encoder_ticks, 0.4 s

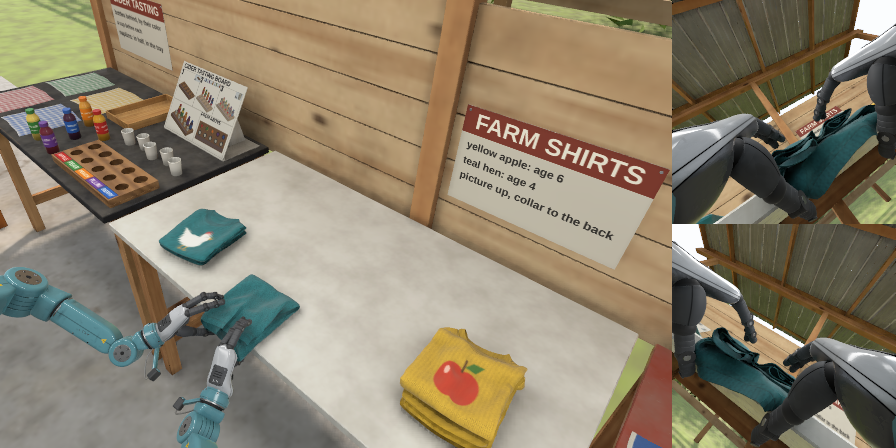R joints 61 30 -84 86 -82 -54 133, 655 -58 2, 88 36 -31, 28 12 95, 94, tips 15 -7 125, 21 102 125, 4 101 125. L joints 71 29 -99 86 -72 -63 134, 655 49 5, 88 -36 -31, -29 11 -95, 92, tips 15 6 125, 21 -102 126, 4 -101 126. Torso joints 167. Base. Camera 248 -680 906, 61 52 -60, 67 -74 4
2737,2388,1087,3021,1118,1438,3565,94,15,-7,125,21,102,125,4,101,125,2853,2373,918,3023,1225,1333,3576,92,15,6,125,21,-102,126,4,-101,126,167,0,0,2048

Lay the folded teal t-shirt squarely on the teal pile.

2741,2390,1091,3027,1124,1443,3556,82,15,2,126,21,95,127,4,97,125,2856,2375,921,3029,1230,1337,3571,92,15,7,125,21,-101,126,4,-101,126,167,0,0,2048
